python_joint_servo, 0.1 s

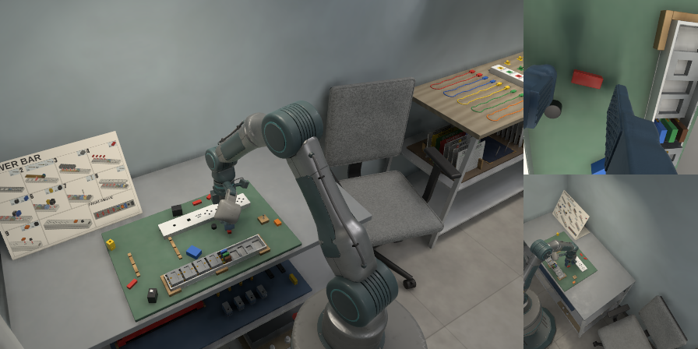R joints -4 34 102 5 54 -73, 532 54 859, -19 6 -98, -94 28 20, 50. Torso joints 112. Base. Camera -284 532 1862, 62 -46 -64, -59 -81 1
arm.servo_j([-0.073, 0.601, 1.786, 0.089, 0.943, -1.268])
arm.gripper.move(0.050)
torso.move(0.112)
base.move(0.000, 0.000, 0.000)

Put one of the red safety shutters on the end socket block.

arm.servo_j([-0.068, 0.625, 1.794, 0.087, 0.899, -1.271])
